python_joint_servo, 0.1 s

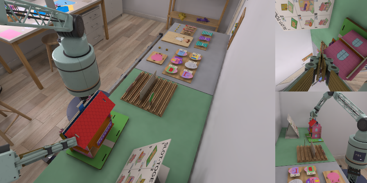R joints 126 56 78 45 101 -17, -204 -729 221, 92 9 -37, -34 61 -71, 3. Torso joints 72. Base. Camera -133 -1080 790, 37 57 -73, 85 -52 2
arm.servo_j([2.194, 0.986, 1.354, 0.790, 1.756, -0.290])
arm.gripper.move(0.003)
torso.move(0.072)
base.move(0.000, 0.000, 0.000)

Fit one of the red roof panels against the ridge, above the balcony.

arm.servo_j([2.179, 0.981, 1.327, 0.745, 1.758, -0.306])
arm.gripper.move(0.000)
